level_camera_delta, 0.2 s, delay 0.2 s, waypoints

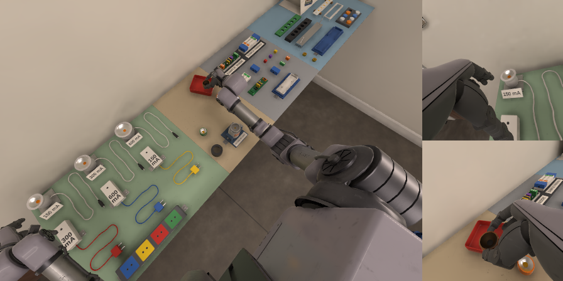R -20 673 572, -68 73 11, 23 8 97, 18, tips 14 24 124, 23 70 125, 5 45 63, -12 43 56, -28 40 50. L -599 636 -76, -12 98 15, 96 15 -25, 96, tips 15 12 123, 26 -105 124, 5 -106 125, -16 -106 122, -40 -102 103. Base. Camera 793, 0 93 36, 100 0 0

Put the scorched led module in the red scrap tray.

R473526544500488498484t509542481i496458478r500499500l500500501 L500500499500500500500 B500500500
